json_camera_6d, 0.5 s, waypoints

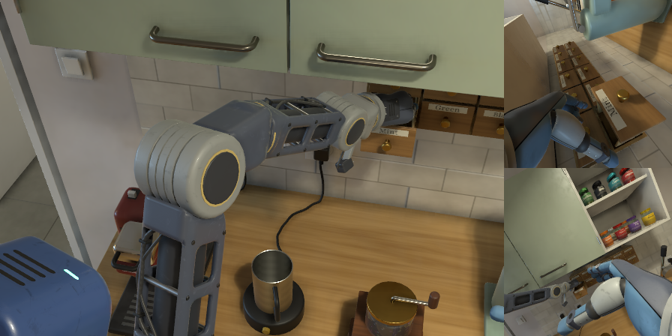R 282 115 673, -67 -38 64, 71 -59 39, 81, tips 13 -10 103, 18 89 104, 3 90 105, -11 90 102. L 245 -105 1180, 5 -19 98, -99 9 7, 59, tips 13 11 103, 13 -86 105, 5 -37 62, -9 -34 55. Camera 1210, -5 -72 -70
{"right": {"position": [0.282, 0.115, 0.673], "rotation": [-0.233, -0.711, -0.663, 0.706, -0.592, 0.387], "gripper": 0.081, "thumb": [0.013, -0.010, 0.103], "index": [0.018, 0.089, 0.104], "middle": [0.003, 0.090, 0.105], "ring": [-0.011, 0.090, 0.102]}, "left": {"position": [0.245, -0.105, 1.180], "rotation": [0.100, 0.977, 0.187, -0.994, 0.088, 0.072], "gripper": 0.059, "thumb": [0.013, 0.011, 0.103], "index": [0.013, -0.086, 0.105], "middle": [0.005, -0.037, 0.062], "ring": [-0.009, -0.034, 0.055]}}

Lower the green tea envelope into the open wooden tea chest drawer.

{"right": {"position": [0.282, 0.115, 0.673], "rotation": [-0.233, -0.711, -0.664, 0.706, -0.593, 0.387], "gripper": 0.081, "thumb": [0.013, -0.010, 0.103], "index": [0.018, 0.089, 0.104], "middle": [0.003, 0.090, 0.105], "ring": [-0.011, 0.090, 0.102]}, "left": {"position": [0.226, -0.076, 1.108], "rotation": [0.100, 0.977, 0.187, -0.994, 0.088, 0.072], "gripper": 0.059, "thumb": [0.013, 0.011, 0.103], "index": [0.012, -0.089, 0.103], "middle": [0.005, -0.036, 0.062], "ring": [-0.009, -0.034, 0.055]}}
